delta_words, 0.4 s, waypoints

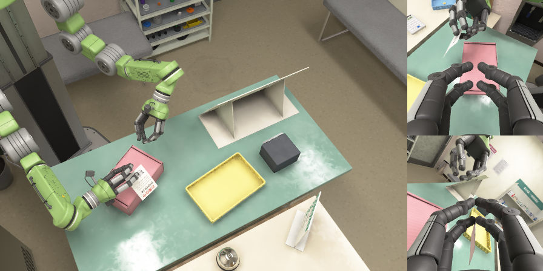R -217 1202 604, 73 5 68, 51 -70 -49, 0, tips 18 -6 146, 18 7 146, -18 7 146, -18 -6 146. L -180 1186 728, -37 68 -63, -86 0 51, 6, tips 19 11 147, 18 -11 147, -18 -10 147, -18 11 147. Base. Camera 2266, 2 85 53, 100 -3 0

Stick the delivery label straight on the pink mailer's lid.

R left 44 down 24 away 55 ccw 13 tipright 1t500502499i500497499m500497499r500504499 L right 25 down 90 near 49 tipaway 6 cw 1 tipright 4 open 1t500500500i500500500m500499500r500500500 B500500500
